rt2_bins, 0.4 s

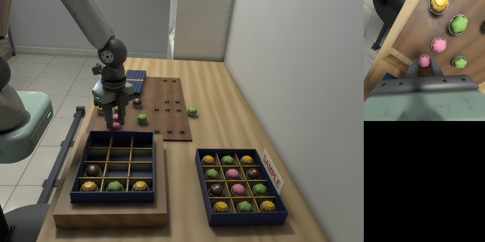R 392 -37 42, 0 0 -100, 70 71 0, 33. Base. Camera 491 -796 528, 12 84 -52, 99 -8 8

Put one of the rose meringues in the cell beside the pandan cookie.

0 129 124 163 128 128 128 183 128 128 128
